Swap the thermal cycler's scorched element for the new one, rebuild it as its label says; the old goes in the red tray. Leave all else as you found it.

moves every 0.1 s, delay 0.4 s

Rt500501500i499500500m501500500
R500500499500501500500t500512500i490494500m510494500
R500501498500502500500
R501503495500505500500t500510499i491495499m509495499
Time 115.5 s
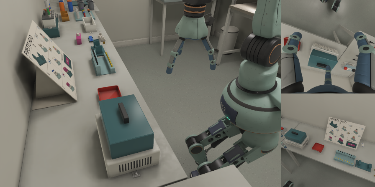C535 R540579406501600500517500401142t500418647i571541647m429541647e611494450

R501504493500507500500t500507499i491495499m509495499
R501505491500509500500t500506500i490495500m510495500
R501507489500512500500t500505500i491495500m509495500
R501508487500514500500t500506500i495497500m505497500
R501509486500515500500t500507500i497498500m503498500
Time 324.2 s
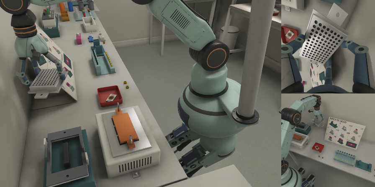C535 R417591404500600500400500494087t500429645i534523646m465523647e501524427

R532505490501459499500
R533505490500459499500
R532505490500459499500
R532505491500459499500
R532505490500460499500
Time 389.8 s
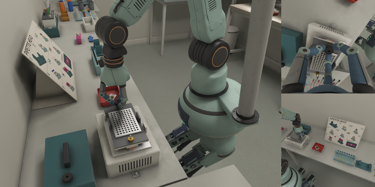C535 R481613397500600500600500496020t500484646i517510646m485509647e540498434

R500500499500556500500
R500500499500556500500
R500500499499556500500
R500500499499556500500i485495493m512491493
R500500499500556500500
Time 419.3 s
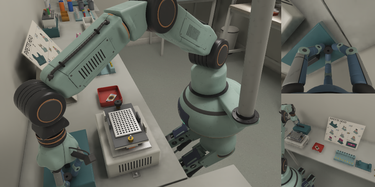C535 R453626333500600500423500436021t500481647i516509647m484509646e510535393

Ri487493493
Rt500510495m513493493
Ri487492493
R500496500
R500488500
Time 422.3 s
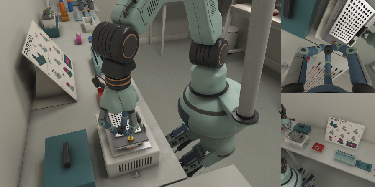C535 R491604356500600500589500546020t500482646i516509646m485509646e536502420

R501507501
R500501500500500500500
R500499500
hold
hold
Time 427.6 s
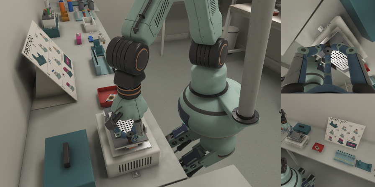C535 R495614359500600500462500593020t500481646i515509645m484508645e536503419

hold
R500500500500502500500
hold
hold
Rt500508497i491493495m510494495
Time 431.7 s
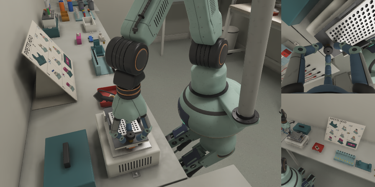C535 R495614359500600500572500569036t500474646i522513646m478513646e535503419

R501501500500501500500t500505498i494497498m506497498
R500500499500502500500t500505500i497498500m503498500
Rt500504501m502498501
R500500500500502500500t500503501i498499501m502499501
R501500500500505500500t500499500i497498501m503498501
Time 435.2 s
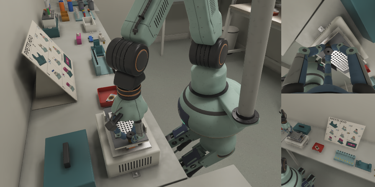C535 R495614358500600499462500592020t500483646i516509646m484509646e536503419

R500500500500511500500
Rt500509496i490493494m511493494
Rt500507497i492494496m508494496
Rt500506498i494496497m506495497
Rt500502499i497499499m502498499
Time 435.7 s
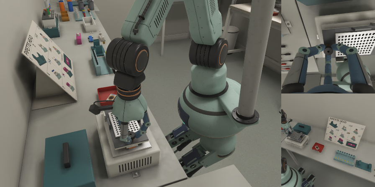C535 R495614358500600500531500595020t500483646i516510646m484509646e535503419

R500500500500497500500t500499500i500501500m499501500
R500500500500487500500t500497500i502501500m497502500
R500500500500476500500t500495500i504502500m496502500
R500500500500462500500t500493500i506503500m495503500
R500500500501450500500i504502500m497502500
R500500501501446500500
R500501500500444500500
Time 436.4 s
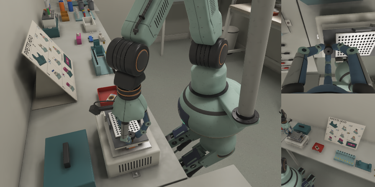C535 R495614358500600500517500598025t500480647i518511646m482510646e535503419

R500500500500444500500
R500500500501444500500
R500500500501444500500
R500500500500444500500
R500500500500445500500
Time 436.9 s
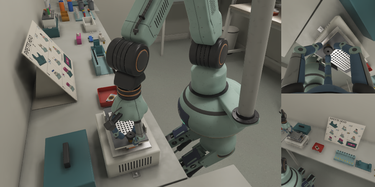C535 R495614358500600500430500572036t500474647i522513646m478513646e535503419

R500500500501444500500
R500500500501445500500
R500500500500445500500
R500500500500445500500
R500500500501444500500
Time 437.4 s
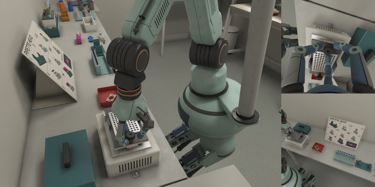C535 R495614359500600500401500485036t500474647i522513646m478513646e535503419

R500500500501445500500
R500500500501445500500
R500500500501445500500
R500500500500445500500
R500500500500444500500
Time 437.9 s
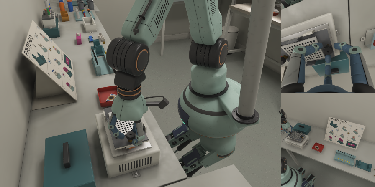C535 R495614358500600500473500404036t500474647i522513646m478513646e535503419

R500500500501445500500
R500500500501444500500
R500500500500444500500
R500500500500445500500
R500500500500445500500
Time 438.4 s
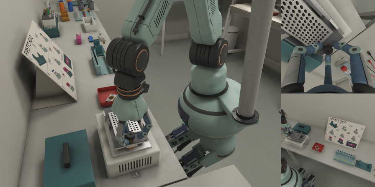C535 R495614359500600500569500428036t500474647i522513646m478513646e535503419

R500500500501445500500
R500500500501447501500
R500500500500460500500
R500500500500476500500
R500500500500489500500
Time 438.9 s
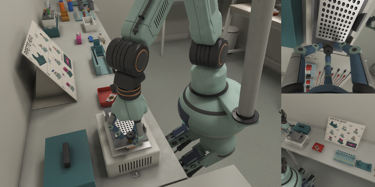C535 R495614358500600500597500525036t500474647i522513646m478513646e535503419

hold
hold
Rt500505500i496497500m504498500
R501500500500501500500i492495500m508495500
Rt500505500i496498500m505497500
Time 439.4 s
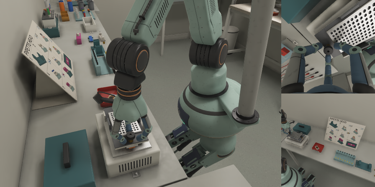C535 R495614358500600500572500570036t500474647i522513646m478513646e535503419

R500500500500501500500t500505500i496498500m504498500
R500500500500502500500t500505500i501500500m503499500
R500500500500502500500t500502498i496497498m504498498
R500500500500505500500t500505497i491495496m507495496
R500500501500511500500t500507496i488493494m510494495
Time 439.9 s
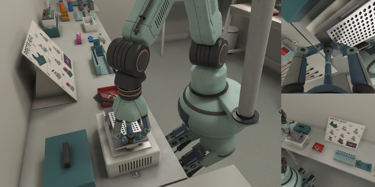C535 R495614359500600500572500569024t500479647i518510647m484509646e535503419

R500500500500520500500i489495495m509494496
R500500500500530500500
R500499500499542500500
R500499500499551500500m509495495
R500500500500555500500i489495495m510494495
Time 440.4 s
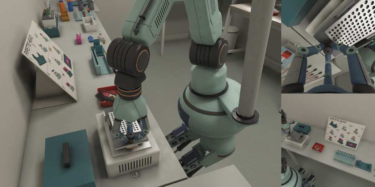C535 R495614359500600500584500555021t500481646i516509646m485509646e535503419

R500500500500555500500t500509496i488494494m511493494
R500500501500555500500t500510496i486493493m512493493
R500500501499556500500m513492492
R500500500499556500500t500510495
R501499500500555500500
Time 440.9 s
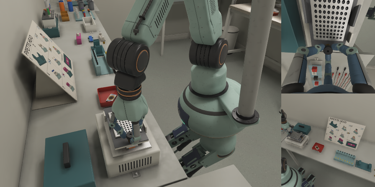C535 R495614358500600500594500467020t500481646i516509646m485508646e535503419

R501499501500556500500
R501500501499555500500
R501500501499556500500
R501499500499556499500
R501499500500555499500
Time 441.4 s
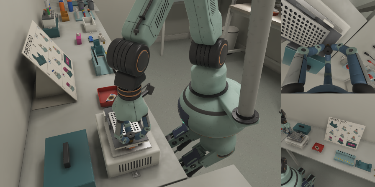C535 R495614358499600500518500402020t500481646i515509646m484508646e536503419

R501500500500556500500
R501500500500556500500
R501499500499556500500
R501499500499556500500t500509496i487491493m515492492
R501499500499555500500
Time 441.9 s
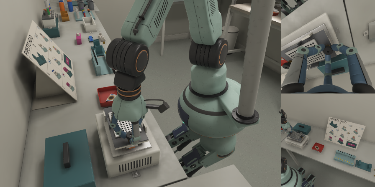C535 R495614359500600500424500435020t500482645i515510646m484508646e535503419

R501500500499555500500
R501500500500555500500
R501499499500556500500
R501500499499556500500
R500500499499556500500i485493492m513491492
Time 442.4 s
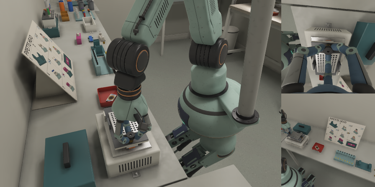C535 R495615359500600500406500534020t500482645i516509646m485509646e535503419

R500499499499555500500
R500500499499554500500
R500500500500551500500
R500499500500532500500
R500500499500512500500t500509496i484495492m512490492
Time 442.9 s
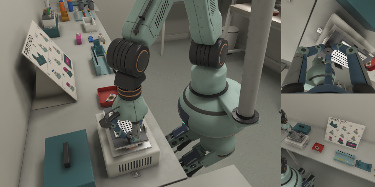C535 R495614359500600500481500598020t500482645i516509646m486509646e535503419

hold
hold
R500499500500499500500t500507498i488495495m509493495
R500499500500497500500t500502499i496498498m503497498
R500500500500488500500t500499500i501500500m499501500
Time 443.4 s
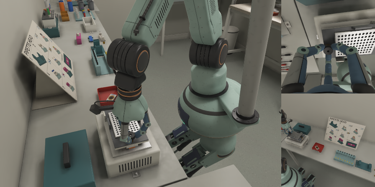C535 R495615359500600500531500595020t500482646i516509646m486509645e535503419

R500500500500476500500t500497500i503501500m498502500
R500500500500461500500t500495500i504502500m497503500
R500500500500451500500
R500500500501446500500t500499500i503502500m497502500
R500500500501444500500t500499500m497501500
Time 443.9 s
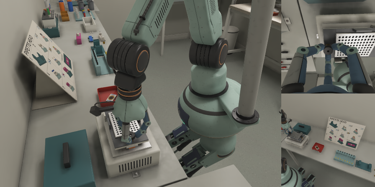C535 R495614359500600500512500599024t500479646i518510646m483510646e535503419

R500500500500444500500t500499500
R500500500500444500500t500498500i501501500m498501501
R500500500501444500500
R500500500501445500500
R500500500500445500500m499500500
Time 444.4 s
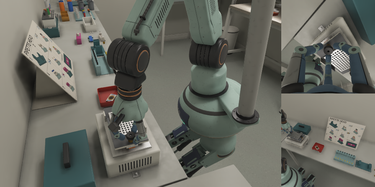C535 R495614359500600500430500572032t500476646i522512646m480512646e535503419

R500500500500444500500
R500500500501445500500
R500500500501445500500
R500500500501445500500
R500500500501444500500
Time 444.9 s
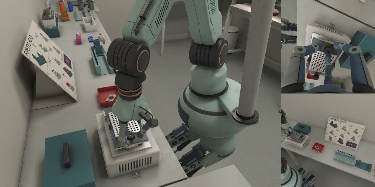C535 R495614359499600499406499465036t500474646i522513646m478513646e536503419

R500500500501444500500
R500500500500444500500
R500500500500445500500
R500500500501447500500
R500500500501464500500
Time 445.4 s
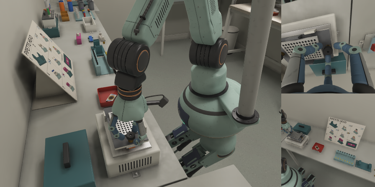C535 R495614359500600500483500401036t500474646i522513646m478513646e535503419

R500500500500480500500
R500500500500486500500
R500500500500486500500
R500500500500491500500
R500500500500497500500
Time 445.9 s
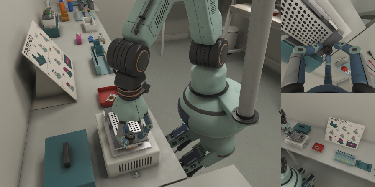C535 R495614359500600500556500417036t500474646i522513646m478513646e535503419

hold
hold
Rt500510500i491495500m508495500
R500500500500501500500t500504499i494496498m506496498
Rt500502500i497498500m503498500
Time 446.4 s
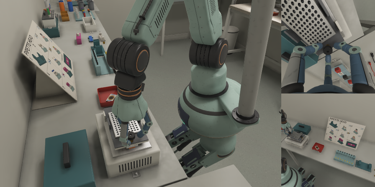C535 R495614359500600500567500426036t500474646i522513646m478513646e535503419

R500500500500501500500i497498500m504498500
R500500500500502500500t500508498i491495496m509495496
R500500500500502500500t500516493i482490489m518489489
R500500500500505500500i482490489
R500499500500511500500m517490490
R500499500500520500500t500515492i480490488m519488488
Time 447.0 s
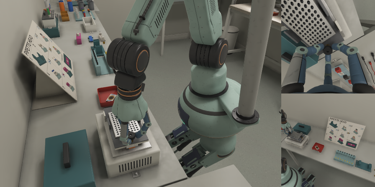C535 R495614359500600500566500425024t500479646i516509646m483510647e535503419

R500499500500530500500t500517491i477489486m521486486
R500499500500542500500t500518491i476489485m521485485
R500499500499551500500i476490485m521484485
R500499500499554500500t500512495i482495491m514486491
R500499500499555500500t500512494i481497491m513485491
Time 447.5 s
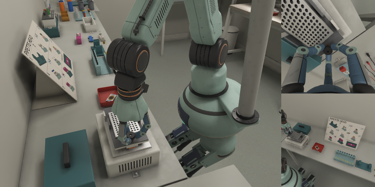C535 R495615359500600500552500415020t500481645i516507645m486510645e535503419

R500499500500556500500
R500499500500555500500i481497491m513484490
R500499501499548500500
R500499501499537500500t500513494i480496490m514483489
R501499501500522500500t500515492i478494488m516481487
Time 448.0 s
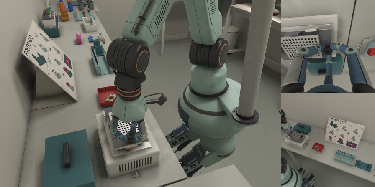C535 R495615358500600500454500411020t500482645i516506645m486512646e535503419

Rt500517491i476492486m518479485
Rt500518491i475491485m519478484
Ri475492485
R501499501500501500500
R501499501500507500500
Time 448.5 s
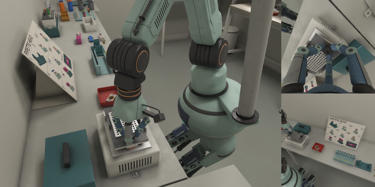C535 R495615358500600500409500459019t500482645i515508645m486512646e535503419

R501499501500513500500
R501499501500516500500t500518490m519477483
R501499501500515500500
R501499501500509500500
Rm518476483
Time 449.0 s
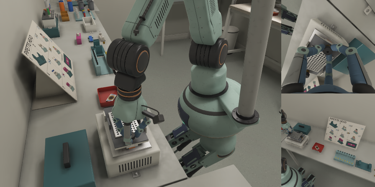C535 R495615358499600500406499465019t500482645i514508645m486512646e535503419

hold
hold
Rt500509496i487496494m511490493
Rt500501500i499500500m501500500
Rt500498500i502501500m498501500
